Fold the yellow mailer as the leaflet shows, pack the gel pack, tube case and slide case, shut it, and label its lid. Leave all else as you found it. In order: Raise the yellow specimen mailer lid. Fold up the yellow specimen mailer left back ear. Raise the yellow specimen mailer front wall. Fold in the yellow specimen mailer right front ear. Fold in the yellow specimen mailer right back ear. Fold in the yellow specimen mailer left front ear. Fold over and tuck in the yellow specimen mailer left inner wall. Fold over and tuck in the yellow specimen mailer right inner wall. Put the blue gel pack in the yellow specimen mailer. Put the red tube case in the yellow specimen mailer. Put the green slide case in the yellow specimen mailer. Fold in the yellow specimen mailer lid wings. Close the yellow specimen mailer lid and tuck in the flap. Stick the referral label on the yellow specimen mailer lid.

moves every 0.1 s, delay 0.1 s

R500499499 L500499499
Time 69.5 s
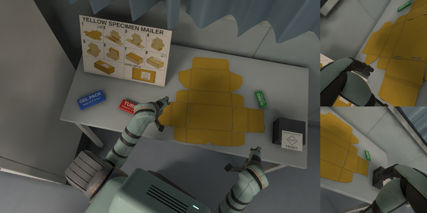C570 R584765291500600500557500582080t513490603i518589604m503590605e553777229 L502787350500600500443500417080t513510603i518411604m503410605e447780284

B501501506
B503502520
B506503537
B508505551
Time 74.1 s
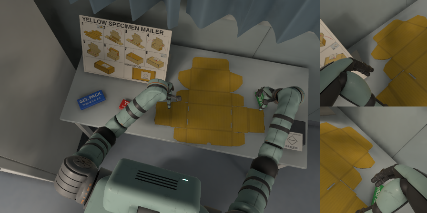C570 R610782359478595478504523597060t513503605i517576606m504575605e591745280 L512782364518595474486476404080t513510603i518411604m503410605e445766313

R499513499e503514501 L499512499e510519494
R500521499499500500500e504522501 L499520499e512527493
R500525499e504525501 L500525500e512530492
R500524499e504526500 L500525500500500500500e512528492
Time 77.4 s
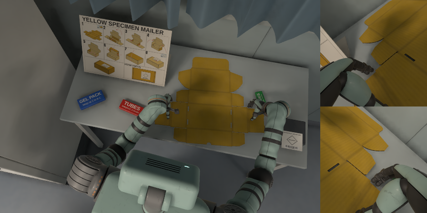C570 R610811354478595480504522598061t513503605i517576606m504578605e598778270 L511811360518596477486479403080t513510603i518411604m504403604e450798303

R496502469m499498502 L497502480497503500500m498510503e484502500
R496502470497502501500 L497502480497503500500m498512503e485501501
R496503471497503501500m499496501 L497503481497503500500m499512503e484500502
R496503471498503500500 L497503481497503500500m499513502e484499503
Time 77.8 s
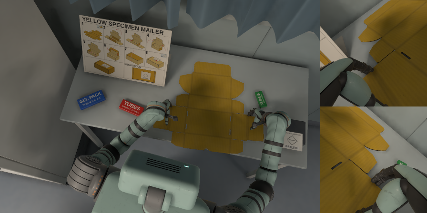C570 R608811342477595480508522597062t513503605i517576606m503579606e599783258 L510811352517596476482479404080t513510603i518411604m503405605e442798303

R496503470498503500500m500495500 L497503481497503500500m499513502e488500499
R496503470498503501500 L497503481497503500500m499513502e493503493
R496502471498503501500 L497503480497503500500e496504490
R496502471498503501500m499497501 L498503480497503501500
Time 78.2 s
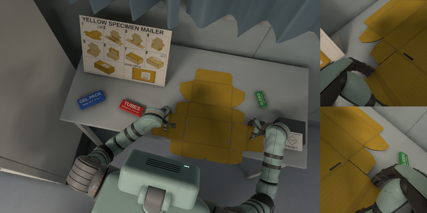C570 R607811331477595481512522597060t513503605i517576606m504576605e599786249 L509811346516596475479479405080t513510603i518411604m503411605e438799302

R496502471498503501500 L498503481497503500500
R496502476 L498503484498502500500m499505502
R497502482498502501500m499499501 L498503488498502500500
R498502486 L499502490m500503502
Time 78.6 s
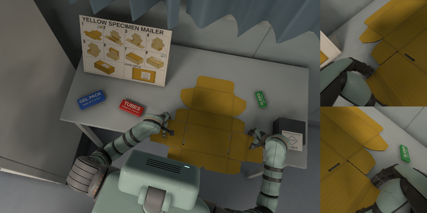C570 R605811320476595482515522596059t513503605i517576606m503574606e599788238 L508811338515596475475479405080t513510603i518411604m503414605e437800298

R498501488498501500500m500501500e497502491 L499503491497501501500
R499496492 L500497495m500504501e500499503
R500487499 L501488499497501500500e501496514
R500472503m500501500 L500474502m500501500e508494519
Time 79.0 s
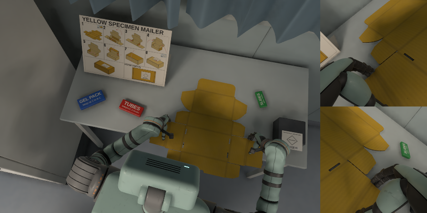C570 R604811316475595482517523596059t513503605i517576606m503574606e599789234 L507810335514595474474478406080t513511603i518411604m503413606e436800298

R499461501 L499463501499500500500m500496499e514491522
R499469499 L499470500m500495499e512493516
R499486498 L499486499
L499496499500500500500
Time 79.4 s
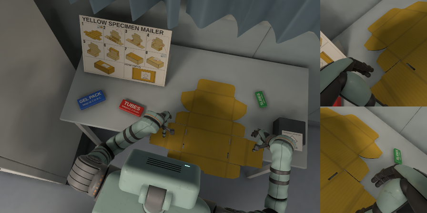C570 R605799317475595481517524596060t513503605i517576606m503575606e606782236 L508799336514595472473477406080t513511603i518411604m503412606e440797305

R499499500
hold
hold
hold
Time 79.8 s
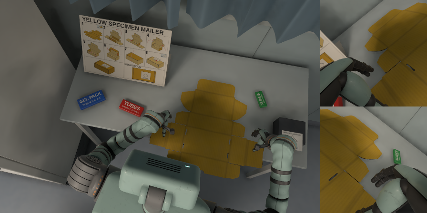C570 R605798317475595481517524596060t513503605i517576606m503575606e606782237 L508798336514595472473477406080t513511603i518411604m503411606e441797306

R499499500 L499500499
hold
hold
R499499499
B494501498
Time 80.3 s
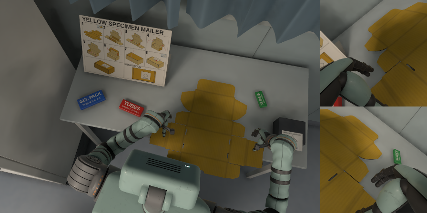C570 R605798317475595481517524596060t513503605i517576606m503575606e606782237 L508798336514595472473477406080t513511603i518411604m503411606e441797306

B480502495
B465503491
B456504488
B456504488
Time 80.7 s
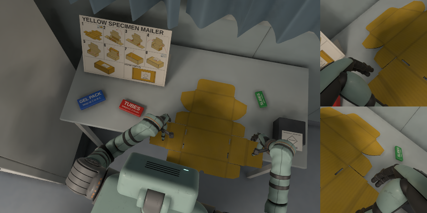C570 R603799309474595480518525595060t513503605i517576606m503575606e603782227 L506799330513595472472476407080t513511603i518411604m503411606e438797299

B465503491
B480502495
hold
hold
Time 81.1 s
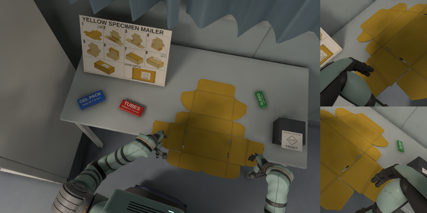C570 R597797289474595483521523595060t513503605i517576606m503575606e596782211 L501797313513595473469478408080t513511603i518411604m503411606e433797287

hold
hold
hold
hold
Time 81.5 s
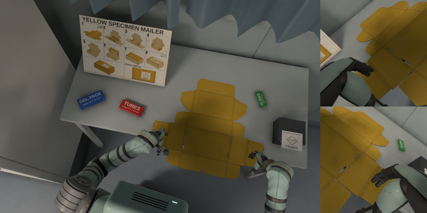C570 R598798291474595482521524595060t513503605i517576606m503575606e596782211 L502798315513595472469477408080t513511603i518411604m503411606e433797287

hold
hold
R481503509508505508500 L500502519494499487500
R462507516517510517500 L500504536488498474500
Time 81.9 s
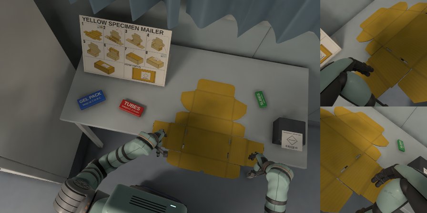C570 R597799292472595484522523595060t513503605i517576606m503575606e593785211 L502798315515594470469476408080t513511603i518411604m503411606e430797288

R455508518519512520500e448538496 L499503544488497469500
R455508518519513520500e440536497 L499504545488496469500
R456509519520513520500e434530496 L500505546488496469500
R457510519520513520500e438521492 L501506545488496469500e511502495
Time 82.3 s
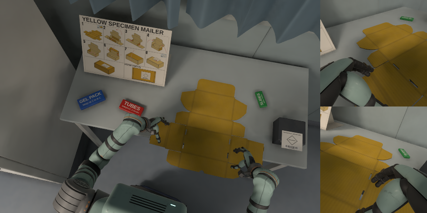C570 R577802301446582518536504593060t513503605i517576606m503575606e568800209 L504800334554571454461473412080t513511603i518411604m503411606e425797286

R457511518519512520500e450513485 L502507543488495469500e515500501
R459511517518511519500e462507483 L503508538489495472500e509497510
R467512514515509515500e473503486 L503510526493496481500e506496510
R477514509511507511500e485501489 L503513513497498490500e504497505
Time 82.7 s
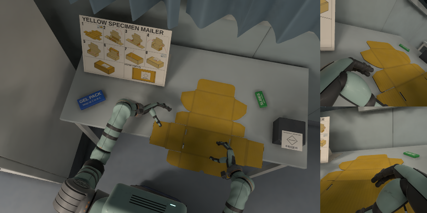C570 R558807311432555548552491585060t513503605i517576606m503575606e550804203 L506803351579534448454475415080t513511603i518411604m503411606e430796289

R487516504506504506500e500499491 L503508504499499496500e502499502
R495516501e510498494 Le500500501
R500510499e509498497
Re504499499
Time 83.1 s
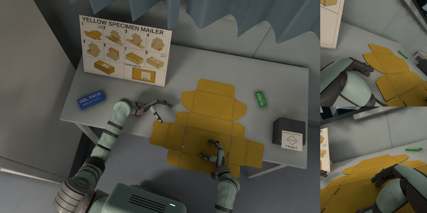C570 R554813313430546555557489581060t513503605i517576606m503575606e551803200 L507806353581528449454477414080t513511603i518411604m503411606e430796289

hold
Rt497500500
hold
Rt496500500
Rm498501500 L501498500
Rt495500500
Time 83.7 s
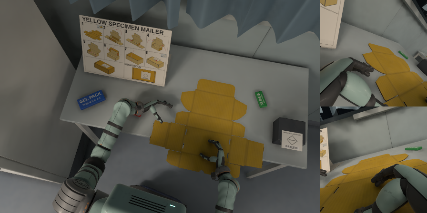C570 R554813313430546555557488581060t515503605i517576606m505575605e552803199 L507806353581528449454477414080t513511603i518411604m503411606e430796289

Rm497501499
Rt494500499
hold
Rt494499499m497500500
R500501499504500499500e507499496
R499502497511500498500t493500500e513497490
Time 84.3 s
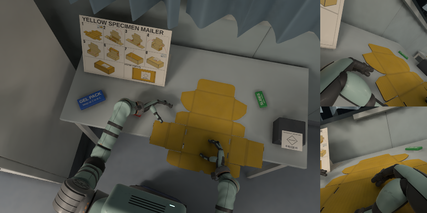C570 R554813313430545556557488581060t514503604i517576606m503576605e553803199 L507806354581528449454477414080t513511603i518411604m503411606e430796289

R499503496516500496500
R499503497517500495500e504498494
R500504497517500496500m499499501 L510499500
R500504498517500496500t493499499e470506509 L526499503e512495509
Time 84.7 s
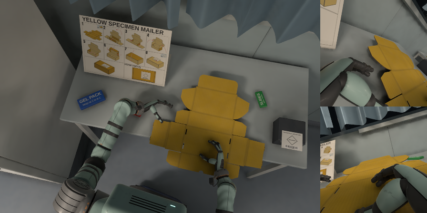C570 R553813312432536564556469577060t514504605i517576606m503576605e556802195 L507806353581528449454477414080t513511603i518411604m503411606e430796289

R500503499514501496500e473505511 L537499503e512492515
R500502500507500498500t492498499 L540500501e512491515
R501501501498500500500m499499500 L541500498501499500500e515492512
R501500503489500502500t491498499 L541499495e514492512
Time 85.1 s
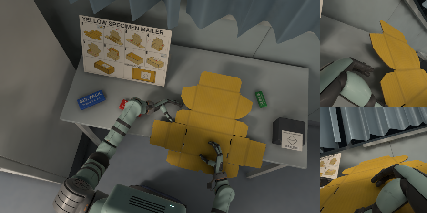C570 R553814312434526570555453569060t515503604i517576606m503576605e548803198 L524806354581528449454477414080t513511603i518411604m503411606e437792296

R500500503483499503500 L531499494e510493510
R500499502482499503500t490499499e557485494 L514499497500500500500
R499498503482499504500t490499499m497498501 L502492498502504500500
R499499504482499504500 L496482495505510499500e491493512
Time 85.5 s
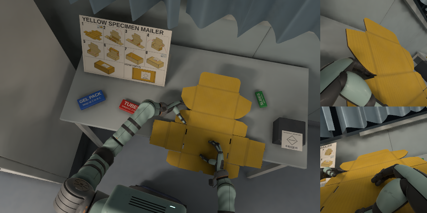C570 R554813312432538562556473578061t511503604i517576606m505577605e565799195 L534806352581528449454477414080t513511603i518411604m503411606e440790299

R500501503485500503500 L492477491507513499500e489491514
R500503501491500501500t502500500 L491477489508515500500e492492511
Rt507500501 L492479487508516500500
L492483484508516499500
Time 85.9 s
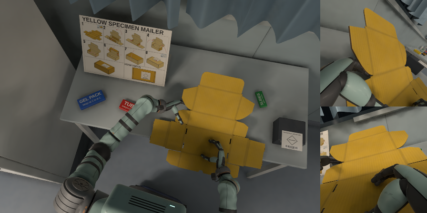C570 R554812313431545556557487581060t505502604i518576606m507576605e562800197 L531798349572533438440485422080t513511603i517410604m503411606e437787303

Rt505501501m494498502 L492486483508515499500i502502501
Rm493498502 L492488481508515499500
L491491479508516499500
Rm493499501 L491494476508516499500i503503501
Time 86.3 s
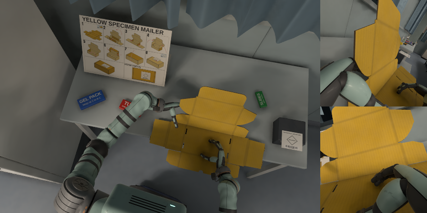C570 R554813313431545556557487581059t512503605i518575606m506575606e562801197 L527792340554541427421495439080t513511603i517409603m503411606e433785306

Rm493499501 L491499472506512499500
R499503500m493501500 L492503469504507500500i503504502
Rm493502500 L493508468
Rm494503500 L493513469500502500500m501501500
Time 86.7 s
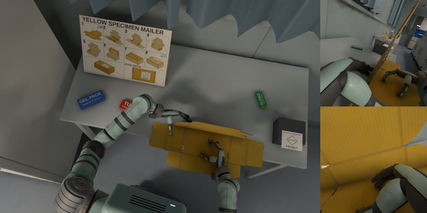C570 R554813313430545556557487581058t513503605i518575606m503573606e562801197 L523793329544547424413500450080t513511603i519410604m503410605e429787304

Rm495503500 L495512477i500503501
L498506489i499499500
Rm496503500 Li498498499m501504500
hold
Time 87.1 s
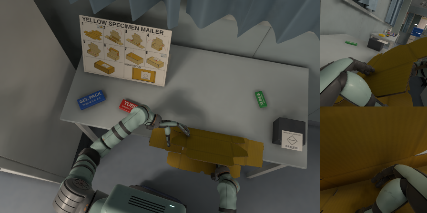C570 R553813313430545556557487581059t513503605i518575606m502574605e562801197 L520797320543547423413500451080t513511603i519412605m503408605e425791298

Rm496504500 Lm500504500
Rt499499499 L502495508m500504501
Rm497505500 L506487524m500504501
L509485536498498500500m500504501
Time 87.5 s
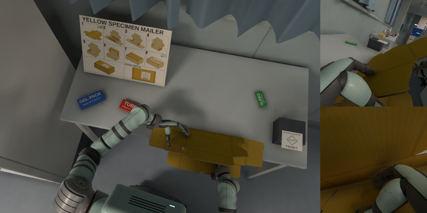C570 R553813313430545556557487581058t513504605i518575606m502574605e562801197 L521797321543547423413500452080t513511603i518414605m504410604e426790299

Rm497505500 L511489539496493501500m499502501e518487517
L511495535495489501500i500496498m499499500
Rm497506501 L510501527493485501500i500495498m499498500
Rt498500501 L506505519494484503500i500494498
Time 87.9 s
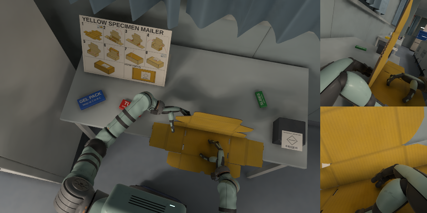C570 R553813313430545556557488581059t514503604i518575606m503574605e562801197 L525792337549543424417497444080t513511603i518414605m504413606e433785307

Rm497507501 L501509511497485506500
L497511504499486510500i500497499m500499500
Rt497499500 L493512499501488513500i500501500
L491513497502489515500
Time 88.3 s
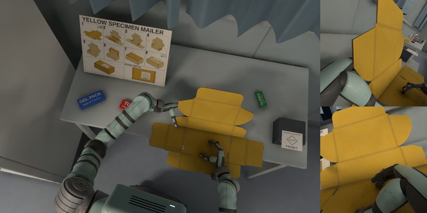C570 R554813313430545556557488581059t514504605i518575606m503575605e562801197 L527796343561544434432486428080t513511603i518409604m503411605e431786305

Rt498501500i500499500m499501500 L491513496502489515500
Rt499506500i500496500m500498500 L492513496502489514500
Rt499510500i500493500m500496500 L492513497502489515500
Rt499511500 L492513496502489515500e499502497
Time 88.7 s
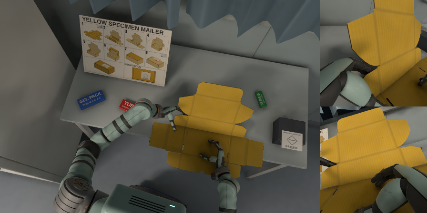C570 R554813313430545555557488581056t515505605i517573606m504575605e562801197 L522804342559561448452474416080t513511603i518411604m503411606e425786305

R500501500499500500500t498506500i500497500m499498500 L492512496502489515500
Rt498500500i500501500 L492506491502492512500
Rt498496500i500503500m499500500 L493495482502496506500
Rt498495500i500504500 L495490474504499501500
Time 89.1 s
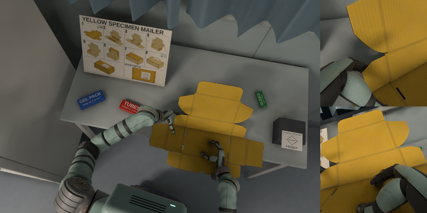C570 R554813313430545556557488581046t514513605i517569606m505574605e562801197 L519808340553573457469470410080t513511603i518411604m503411606e424787303

Rt498494499m499501500 L498492471507501499500
Ri500502500 L503496470510501499500
Rt498495500i500502500 L509498471514501499500
Rt498495500 L516498475515501498500
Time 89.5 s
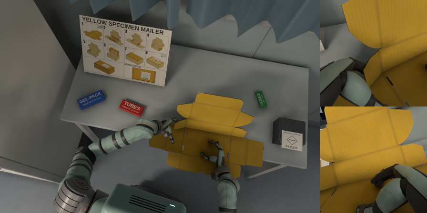C570 R554813313430545556557489581052t514509605i518573606m505573605e562801197 L519806328554578468470482406080t513511603i517410603m503411605e421792295

L523499481515501498500i501502501
L527502487515501498500i502503501
L528505494514501499500
L527508502511500499500i502502500
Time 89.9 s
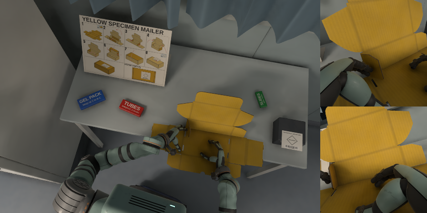C570 R554813313430545555557489581054t515507605i518574606m505573605e562801197 L527806321556582484469502405080t513511603i517410604m503410605e427795290

Rt498497500i500501500 L525509509507500500500i502502500
Rm498502501 L518508509504500501500i501502501
L508503505i500499501
Li499498500
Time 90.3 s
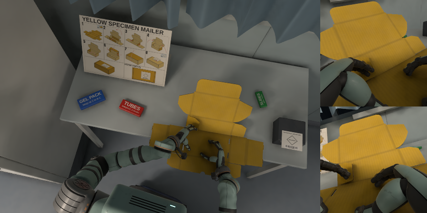C570 R554813313430545556557489581055t515506605i518575606m505573605e562801197 L538810324555583494469513406080t513511603i519413604m503411606e435796290

hold
Lm501499499
Lm501498499
Li500499500
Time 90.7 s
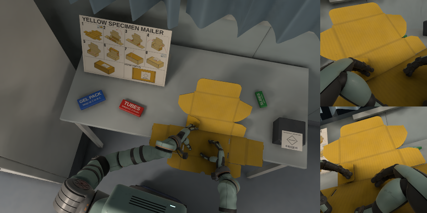C570 R554813313430545556557489581056t515506605i518575606m505574605e562801197 L538810324555583494469514406080t513511603i518412604m503411605e436795290

L499499500
Lm500498500
L499500500
hold
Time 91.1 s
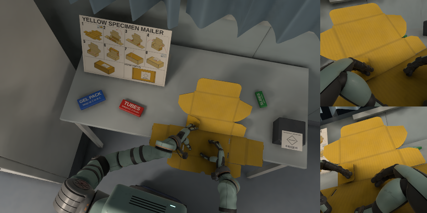C570 R554813313430545556557489581056t515506605i518575606m505574605e562801197 L538811325555583494469514406080t513511603i518410604m504410605e435795290

L499499500m499499500
hold
L500496499t500499500i500501500m499500500
L499484493m499501500e501499502
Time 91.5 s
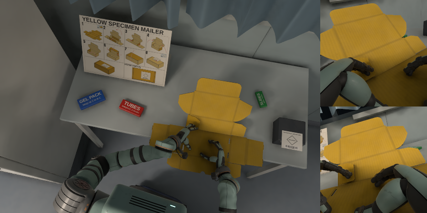C570 R554813313430545556557489581056t515506605i518575606m505574605e562801197 L538811325555583494469514406080t513511603i518411604m504410605e435795290

L499473487500502500500t500498500i500502500m500502500
L501474488502507502500i500501500m500502500
L503482494504512505500t500499501i500501501m500503501
L504491499506516507500
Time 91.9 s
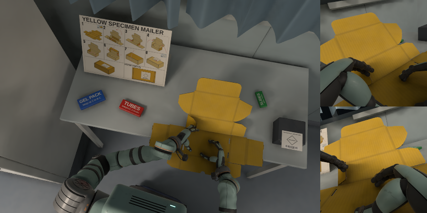C570 R554813313430545556557488581057t515506605i518575606m505575605e562801197 L538801320553585492462515409080t513509603i518413604m503412605e437793294

R500498499t498502500i500497500m499498500 L504496502507520508500t500499501i500502501m500502500
R503485495500499497500t498506500i500494500m499497500 L504498503507522508500
R507471490502497493500t499514498i500489499m499493499 L505498503507522508500t500498500
R506476486505493485500t501521497i500486499m500491499 L505498502507521508500t500494501i500502500
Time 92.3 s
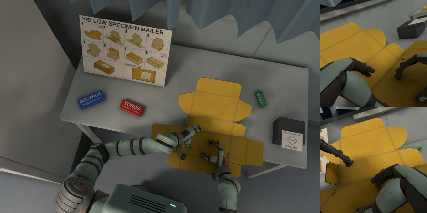C570 R555809312431547555556486582051t513508605i518571606m504573605e564800195 L540800321539591488435518426080t513508604i518414605m503414605e436784307

R503490483509489478500t500498500i500501500m500499500 L504498502507521509500t500498500m500502500
R501498482510487474500t499491500 L505498502508522509500t500496501i500502500
R501499483510487473500t499490501i500505500m500500501 L505498502507522508500t500491502i499506501m500505500
R501499483510487473500t499495500i500502500m499500500 L505499502507521508500t500500501i500501500m500501500
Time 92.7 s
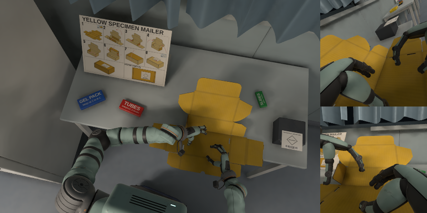C570 R557806305440561552537464586041t513514604i518567606m504569605e574795190 L542801322524596488415515450076t513505604i518416605m503415605e438776315

R500499483510487473500t499500500i500499500m500498500 L504499502507521508500t500496501i500504501m500502500
R499499483510486473500t500501500i500499500e532473492 L504498502507521508500t500505499i500498499
R499500482510486473500t500502500i500497500m500498500 L504500502507521508500t500501500i500501500m500502500
R500500482511487473500t501505500 L503507501506517507500t500493501i500505500m500504500
